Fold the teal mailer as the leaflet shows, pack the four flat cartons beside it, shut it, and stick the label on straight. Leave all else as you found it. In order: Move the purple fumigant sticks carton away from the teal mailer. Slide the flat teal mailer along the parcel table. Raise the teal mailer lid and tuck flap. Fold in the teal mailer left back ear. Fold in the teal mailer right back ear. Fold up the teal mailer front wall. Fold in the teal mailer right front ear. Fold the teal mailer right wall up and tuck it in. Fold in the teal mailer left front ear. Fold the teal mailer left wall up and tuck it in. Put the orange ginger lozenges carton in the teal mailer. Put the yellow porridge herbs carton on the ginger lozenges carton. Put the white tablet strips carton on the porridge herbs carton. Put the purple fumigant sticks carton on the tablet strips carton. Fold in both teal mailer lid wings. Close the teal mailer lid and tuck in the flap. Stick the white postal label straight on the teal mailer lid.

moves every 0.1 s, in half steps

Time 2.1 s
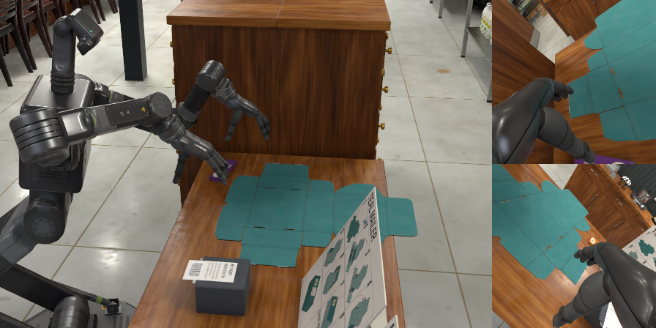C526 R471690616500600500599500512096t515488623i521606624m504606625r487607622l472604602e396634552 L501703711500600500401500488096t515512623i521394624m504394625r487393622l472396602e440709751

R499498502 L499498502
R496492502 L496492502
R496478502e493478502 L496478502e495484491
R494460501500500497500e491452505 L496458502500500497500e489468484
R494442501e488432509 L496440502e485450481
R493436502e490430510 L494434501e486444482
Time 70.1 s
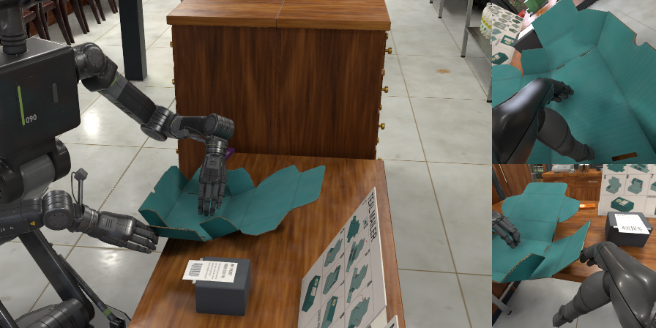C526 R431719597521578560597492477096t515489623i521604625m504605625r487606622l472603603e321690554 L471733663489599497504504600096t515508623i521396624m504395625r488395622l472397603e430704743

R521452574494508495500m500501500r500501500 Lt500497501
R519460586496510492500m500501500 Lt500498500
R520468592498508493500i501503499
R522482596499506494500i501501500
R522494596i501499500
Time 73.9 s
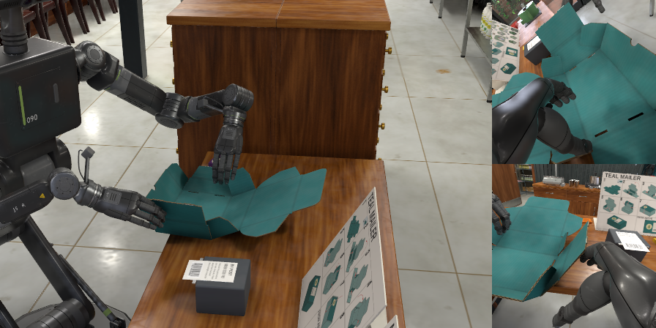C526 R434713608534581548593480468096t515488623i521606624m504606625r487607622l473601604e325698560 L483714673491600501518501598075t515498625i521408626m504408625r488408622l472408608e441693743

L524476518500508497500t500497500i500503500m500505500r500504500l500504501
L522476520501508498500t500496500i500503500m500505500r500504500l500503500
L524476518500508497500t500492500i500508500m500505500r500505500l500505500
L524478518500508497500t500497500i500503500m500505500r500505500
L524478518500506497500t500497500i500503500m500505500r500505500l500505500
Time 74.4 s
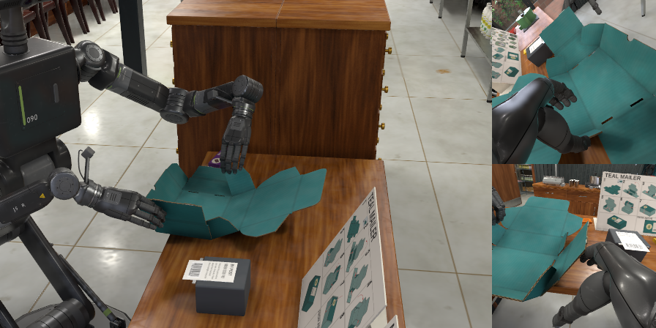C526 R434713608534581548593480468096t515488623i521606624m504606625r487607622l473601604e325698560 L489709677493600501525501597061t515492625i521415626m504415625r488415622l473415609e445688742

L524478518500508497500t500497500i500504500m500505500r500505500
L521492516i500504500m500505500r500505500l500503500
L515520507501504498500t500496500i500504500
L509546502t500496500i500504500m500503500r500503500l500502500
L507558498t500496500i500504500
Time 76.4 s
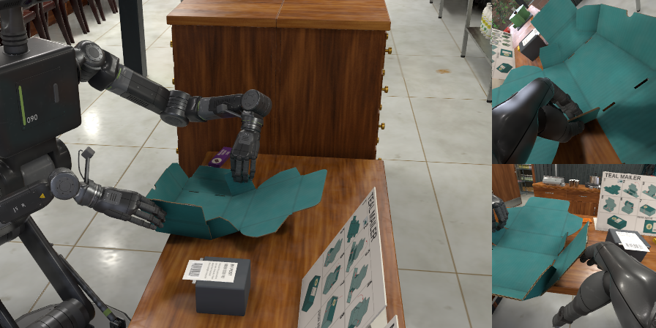C526 R434713608534581548593480468096t515488623i521606624m504606625r487607622l473601604e325698560 L495720677494600502528500596005t515466625i521448626m504444625r488446622l472441609e445690738

Lt500494499m500505500l500505500
L496496495t500499500m500504501l500504500
L496496495t501487495i499509496m500502498r500504500l501506500
L496496495t503474488i499517493m500504496
Lt505465482i498521490m500506495
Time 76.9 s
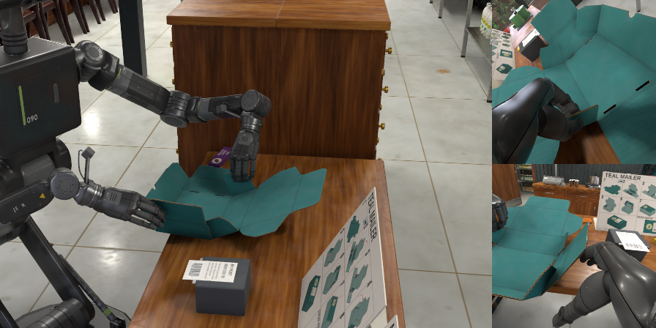C526 R434713608534581548593480468096t515488623i521606624m504606625r487607622l473601604e325698560 L494720676494600502528500596000t515462624i519449625m504448624r488450623l472449609e445690738

Lr501507497
L498498499i501523489m501507497r501508496l500501500
hold
Lt503468483m501506497r501506497
Lm500505497
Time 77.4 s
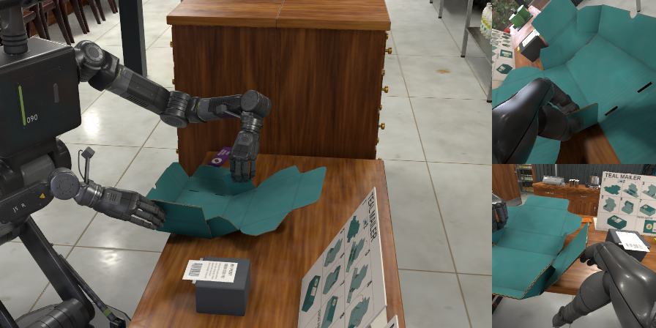C526 R434713608534581548593480468096t515488623i521606624m504606625r487607622l473601604e325698560 L494720676494600502529500596000t516461624i521449626m505449624r487452622l473451609e445690738

L496496502
L495496504
hold
hold
hold
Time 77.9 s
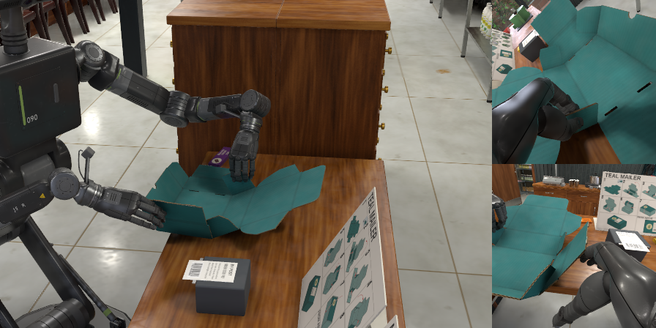C526 R434713608534581548593480468096t515488623i521606624m504606625r487607622l473601604e325698560 L494720676494600502528500596000t516461624i521449626m504449624r487452622l473451609e445690738

L486496502495500484500
L475496506491500470500
L466496511488500460500t502468483i497523488m501504498r502507497
L466498511488500457500
L464502510488500457500e435528564
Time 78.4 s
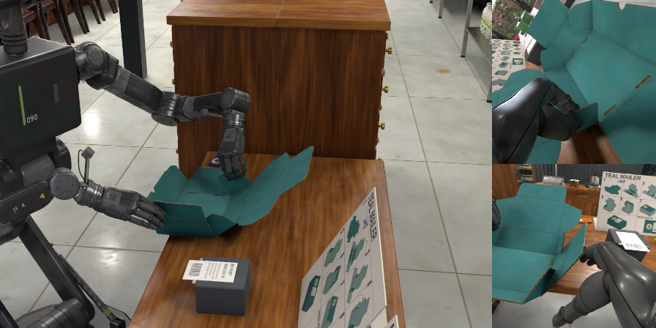C526 R434713608534581548593480468096t515488623i521606624m504606625r487607622l473601604e325698560 L489720678520598494528500596000t516461624i522449626m505449624r488452622l473451609e437694749

L461506508488500460500
L459512507493500479500
L459518507500502500500
L462526506507502521500
L465532506510500533500i497524488m500503499
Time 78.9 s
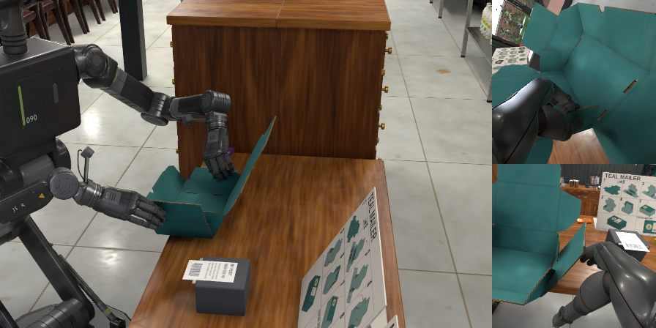C526 R434713608534581548592480468096t515488623i521606624m504606625r487607622l473601604e325698560 L481722679528596491529500596000t516461623i522448626m505450623r488453622l473451609e427697758

L475536503510500533500
L483536499508500526500
L488534499507500518500t501470485i498526487r501506496
L491534498505500516500
Li498528486l499500500
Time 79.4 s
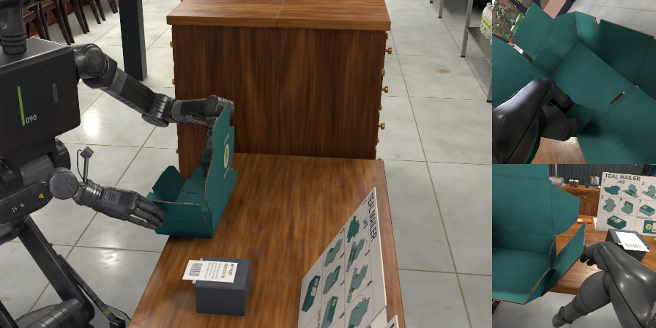C526 R434713608534581548592480468096t515488623i521606624m504606625r487607622l473601604e325698560 L476726679514599495529501596000t516460623i520447626m505449624r489454620l476452609e429698756

L500524500t503468483i498523489m500506496r500502499
hold
Ri499500500
hold
R504508508499498502500 L499524502
R507524523499496504500e514504505 L500528500
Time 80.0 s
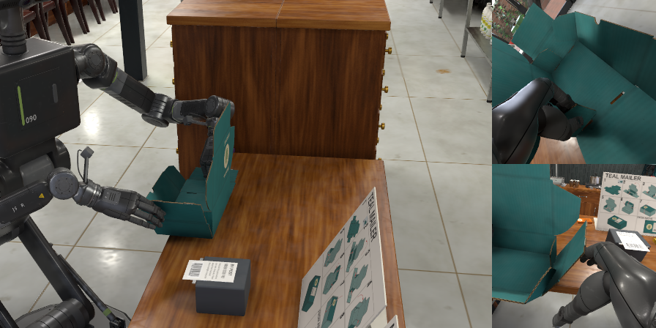C526 R434714609534581548593480468096t515488623i520606624m504606625r487607622l473601604e326698560 L476726679514599495529501596000t517460623i522447626m504450623r488454620l476451609e429698756

R510538536498492509500i501500500e523510513 L500532500
R512544543498490509500e526514518 L500534500
R517536541492492504500e526522525 L500536500
R523520538483498492500e525528532 L502534501
R526504535477506487500
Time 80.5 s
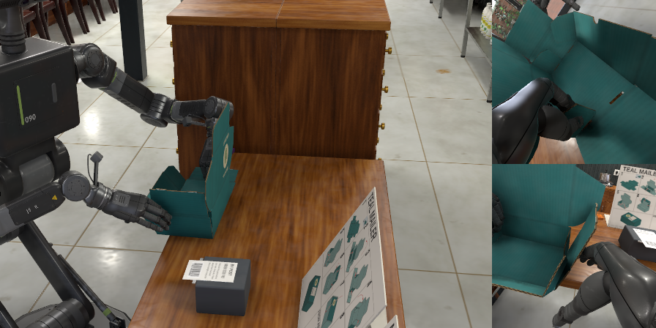C526 R437721618531585544594479474096t515488623i521606624m504606625r487607622l473601604e331702565 L476727679515599494529501596000t517460623i522447626m505450623r488454620l478452609e428698756

R521496534477516487500
R514496534483526492500
R507496533487536497500
R507494531490538503500
R509490527493534509500
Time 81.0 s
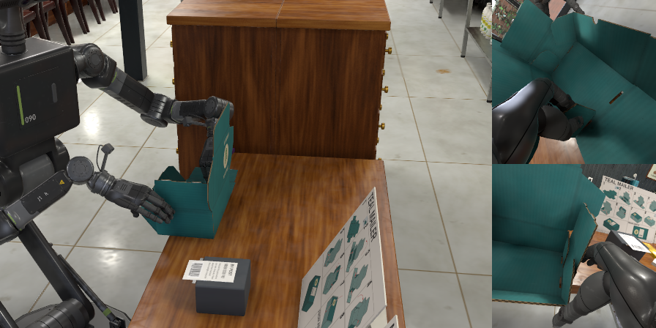C526 R439720625541588524585472455096t515488623i520605624m504606625r487607622l473601604e336713580 L476727679515599494529501596000t517460623i522447626m505450622r488454620l478452609e428698756

R522486517495522514500i502501500
R539484508494512518500
R554486502492504517500
R563490501489500511500i504501500
R555496505489496507500 L499532502505500509500
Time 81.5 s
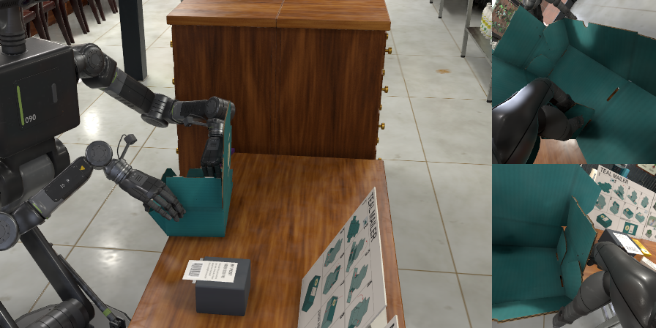C526 R448718624534593515583478448096t515487623i518607623m504606625r487607622l473601604e351713589 L477727679514599495528501596000t518460623i522447626m505451622r488456620l475452609e428698755

R535496507493496502500
Ri506498501
hold
Ri507497501
Rt501502501i507497502
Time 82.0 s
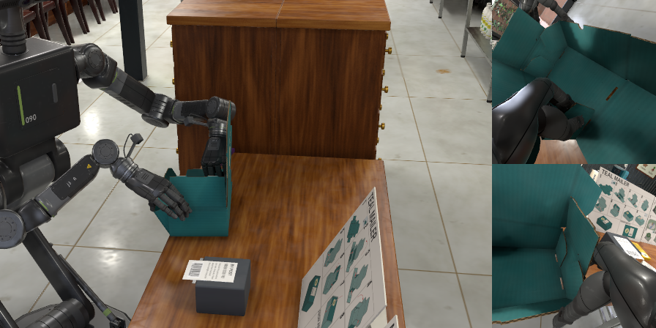C526 R450718624533593513583478449096t515487623i518608623m504606625r487607622l473601604e355712590 L477727679513599495528501596000t518460623i522447626m505452622r488456620l475452609e429698755

Ri508496502
hold
R500502503501498498500i508495502 L494534501
R493502492502504497500i508494502 L494536501
R491504483506500495500i508494502e474502478 L493538502
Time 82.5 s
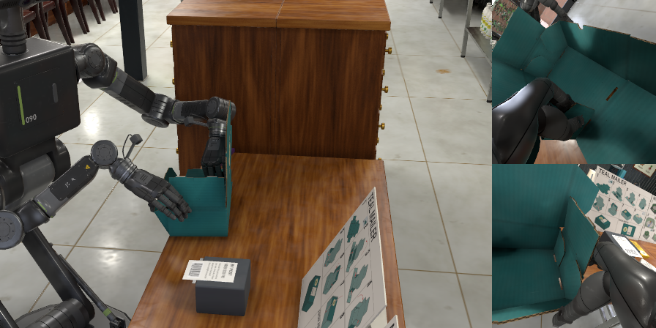C526 R450718623535593514581477446096t515488623i524606624m504606625r487607622l473602604e353712590 L477727679513599495528501596000t518460623i522447626m505452622r488456620l475451609e429698755

R496504476506488495500t501501500i506494502 L493542502
R500504474506474495500t500499500 L494544501
R504504475505468494500 L496546502
R503502482505474494500 L495542504
Ri500499500
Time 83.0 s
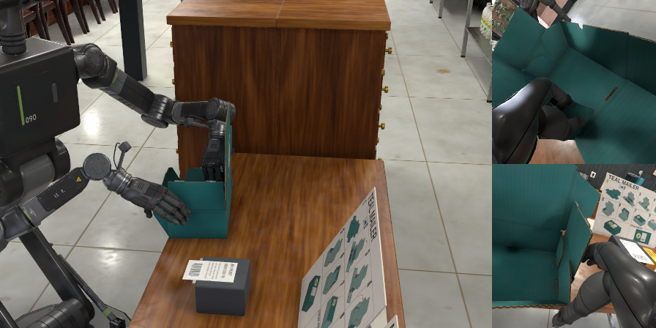C526 R449719619536590523588476459096t515488623i527602625m504606625r487607622l473602604e347710580 L477728679513599495528501596000t518460623i522447626m505452622r488456620l474451609e428698755

Ri499501499
Ri498501499
Ri497500500
Ri495502500
Ri496503500
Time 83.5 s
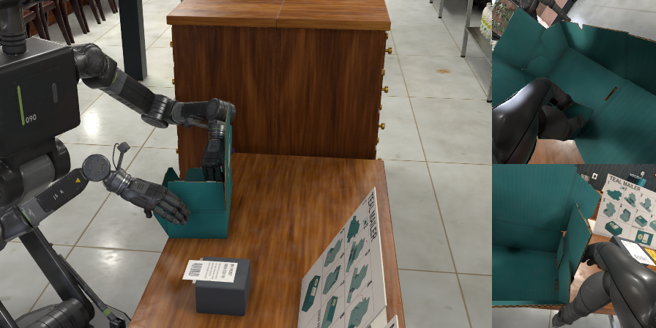C526 R449718619536590525589475461096t515488623i523604625m504606625r487607622l473602604e346710579 L477728679513599495528501596000t518460623i522447626m505452622r488456620l474451609e428698755

R502502497
hold
hold
hold
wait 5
R513500500503502500500 L496544502
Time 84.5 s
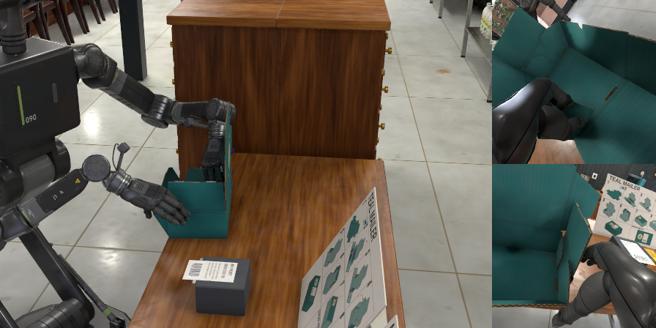C526 R449718618536590525589475461096t515488623i521604625m504606625r487607622l473602604e346710579 L477728679513599495528501596000t518460623i522447626m505451622r488456620l474451609e428698755

R522500502505502496500 L496550502
R526498502507504498500
R526496502507504498500 L496542502
R523494503507506501500
R523494503508506503500
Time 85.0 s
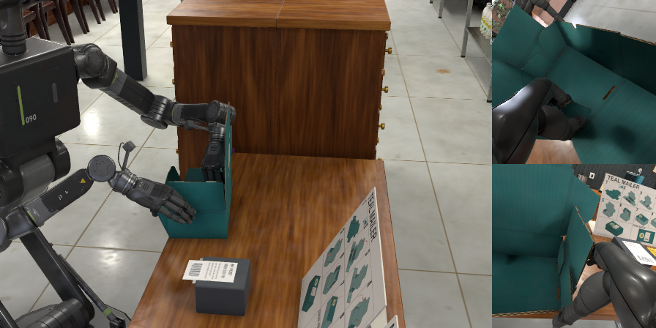C526 R453718619538588528587476457096t515487623i521604625m504606625r487607622l473602604e349710581 L477730679512599495528501596000t519459623i522447626m505452622r488456620l474451609e428699755

R520496503508506503500t500501500
R519498505506506499500
R516500502505508496500t501502500
R515500504505508496500t502502501
R513500503
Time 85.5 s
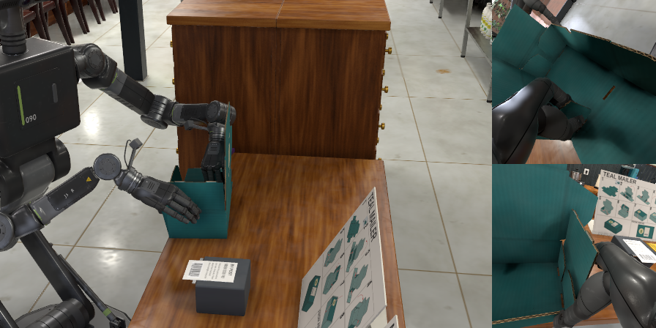C526 R457717620540587530585478452096t514487622i521604625m504606625r487607622l473602603e351711585 L477730679512599495528501596000t519459623i522447626m505452622r488456620l474451609e428699755

R509500502
hold
hold
Rt502503500
R506500505497500500500
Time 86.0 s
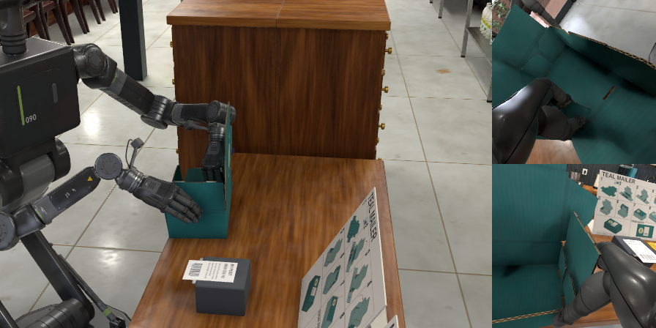C526 R458717620540586530584478451096t515488623i521604625m504606625r487607622l473602603e352711585 L477730679512599495528501596000t519459623i522447626m505452622r488456620l474451609e428699755

R508498516488500499500
R509496527479502501500t502502501
R510496533471504508500t503503501
R509496535467508513500i501501499
R507498536462508516500t503505501e560480534
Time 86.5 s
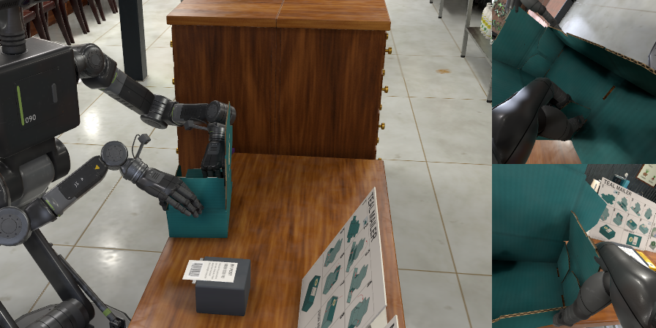C526 R458716624537592511583472451096t515490623i517607623m504606625r487607622l472603603e358710590 L477730679512599495528501596000t519460623i522447626m505452622r488456620l473451609e428699755

R507500533462506519500
R508502532462504523500t503503501i507498501 L496536502
R509506530465502526500t502500500
R511508529464502527500i509497502e567458524
R510510523464502530500t502500500e573442511
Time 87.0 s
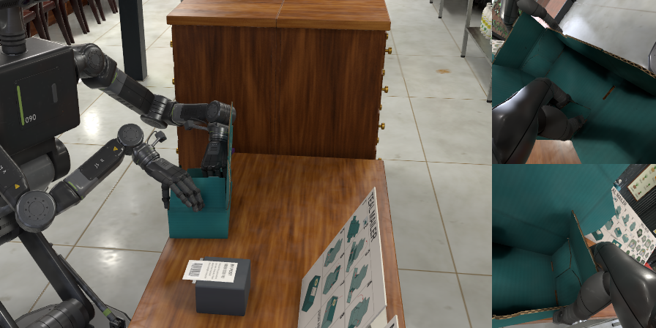C526 R459716627520596481584473453096t516491623i517608623m504607625r487607622l472603603e372704597 L477730679512599495528501596000t519459623i522447626m505452622r488456620l473451609e428699755

R510512520465500531500i507497502e573430504 L496536502
R511516519467498533500t501500500i508495502e571426510
R512520517469498534500t498497500i509493503e566426516
R510520513475498532500e551440519
Ri511491504
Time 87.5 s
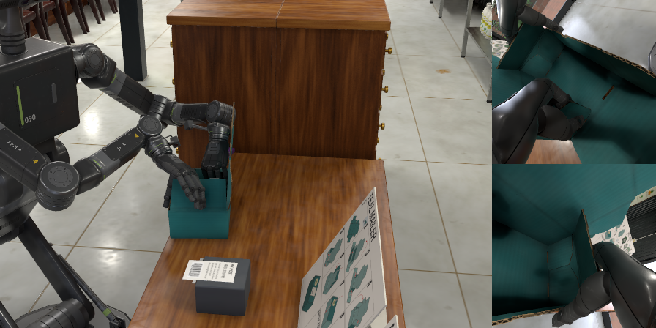C526 R459716628500590457587479455096t515488623i514610622m503607625r487607622l472603603e387688599 L477730679512599495528501596000t519460623i522447626m505452622r488456620l473451609e428699755

Rt499499500i513490505
Ri513489505
Ri514487505
R504520508t500501500i514487505
Ri515487505 L496528502
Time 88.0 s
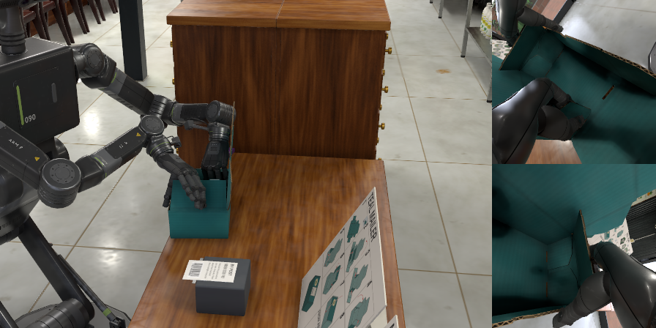C526 R459716628500590456587478456096t515488623i516609623m503606625r487607622l472603603e389686600 L477730679512599495528501596000t519460623i522447626m505452622r488456620l473451609e428699755

R501522508i515486505e502496497 L496518502
R498524509i515486505e505490494 L496508502
Ri515485505e505488491 L496500499
R497524508i516485505 L497498498501502506500
R496526505i515483505e502492494 L500498497501502506500
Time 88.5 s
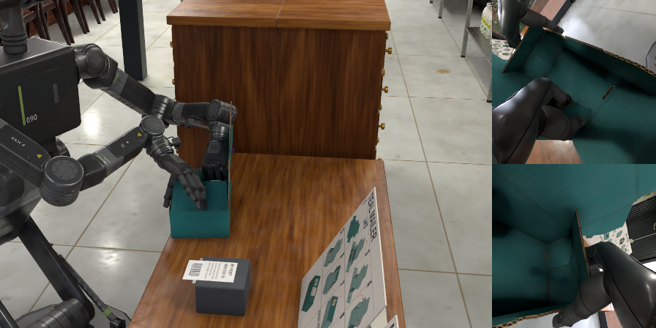C526 R460716629501590456587477456096t515487622i518609623m504606625r487607622l472603603e390684598 L477730680510599496528501596000t519460623i522447626m505451622r488456620l473451609e428698755

R496526505t500501500i516482505e504488495 L501498496501502506500
Ri516481505e505486494 L501498496502500507500
R496526505505492514500i516480505 L501498496501500506500
Rt500502500
Ri516480505
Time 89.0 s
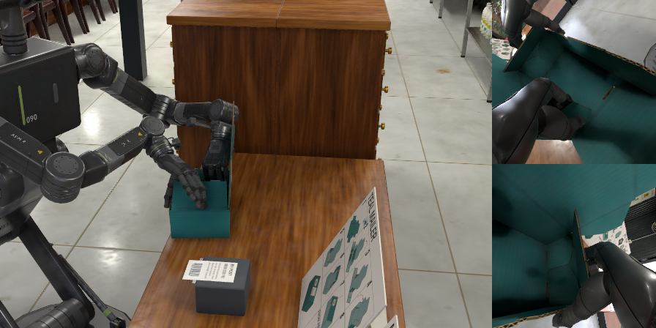C526 R460716629502589455587476456096t516489622i518607623m504606625r487607622l472603603e391681597 L477729680508600497528501596000t519460623i522447626m505451622r488456620l473451609e429698754

Rt500502500i516480505
Rt500503501
Rt500504501i516479505
Rt499504501
hold
Ri516478505
Ri515478505
hold
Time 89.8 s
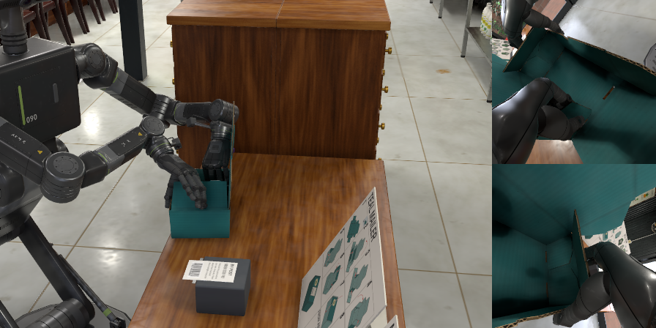C526 R460716629502589455587476456096t516491623i518607623m504606625r487607622l472603603e391681597 L477729680508600497528501596000t519460623i522447626m505451622r488456620l473451609e429698754

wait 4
Ri516479505
hold
hold
Ri516480504
hold
Rt499503501
hold
Ri516481504
Rt499503501
hold
hold
Ri516482504
Rt499503500 L499500494
hold
hold
Rt499502501
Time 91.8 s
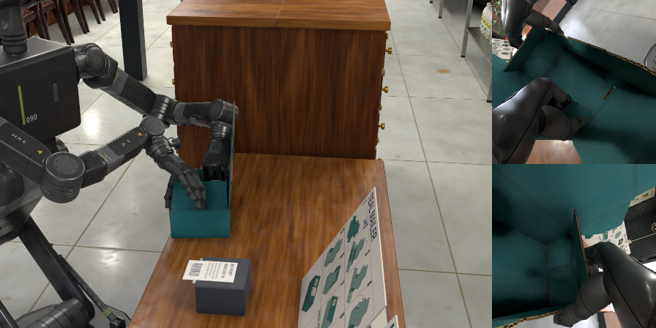C526 R460716629502589455587476456096t515492623i518607623m504606625r487607622l472603603e391681597 L477729680507600497528501596000t519460623i522447626m505451622r488456620l473451609e429698754

Ri517483504
hold
hold
Rt500503501
Ri517483504
Rt500502500
hold
Ri517484504
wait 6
R495526504
R493530502505488509500i517485503
R493532499502484504500
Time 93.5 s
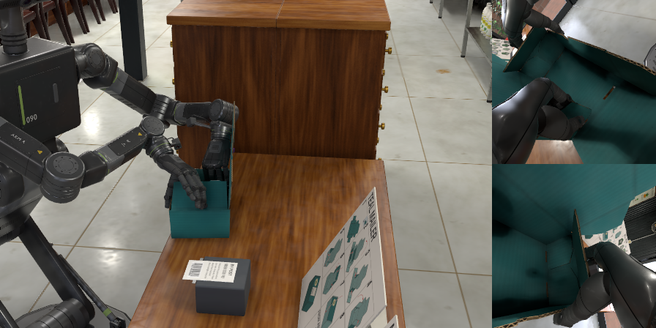C526 R460717629502589455587476457096t515491623i519607623m504606625r487607622l472603603e391681597 L477729680507600497528501596000t519460623i522447626m505452622r488456620l473451609e429698754

R491534498500480500500
R491536495500478500500
R491536495500476500500
R492536494500476500500
R492536494498476499500
